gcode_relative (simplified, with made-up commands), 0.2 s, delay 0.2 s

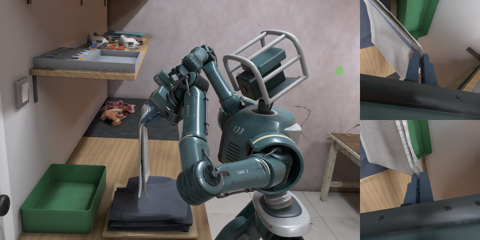R 421 -94 1184, 70 0 -72, 72 1 70, 3. L 424 98 1176, 65 -37 -67, 72 1 69, 6. Base. Camera 394 1110 1516, -7 -95 -31, -100 5 6

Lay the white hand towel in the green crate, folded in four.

T1 G91 G1 X11.7 Y-0.7 Z-2.4 A0.2 B-6.1 C0.1 S0.0
T2 G91 G1 X12.0 Y0.1 Z-3.8 A0.1 B-6.3 C-0.5 S7.3
